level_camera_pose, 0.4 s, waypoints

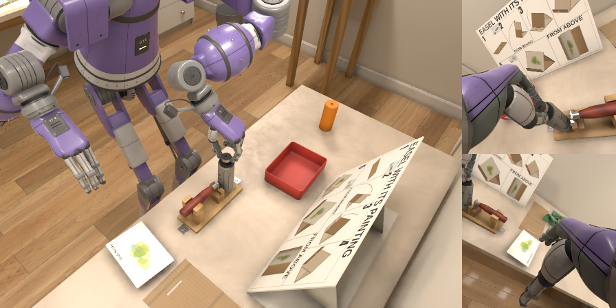R -305 594 505, 0 100 0, 72 0 -69, 96, tips 15 -12 123, 21 106 124, 4 106 125, -13 107 122. L 2 658 598, 0 100 -1, -92 0 38, 9, tips 15 -30 124, 15 -64 125, 7 -44 63, -10 -42 56. Base. Camera 803, 1 74 68, 100 -2 0
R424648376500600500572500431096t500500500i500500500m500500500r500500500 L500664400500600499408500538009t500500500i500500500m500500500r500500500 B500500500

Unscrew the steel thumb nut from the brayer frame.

R424649376500600500572500431096 L500665400500600500409500458000t503487497i502511496r500501501
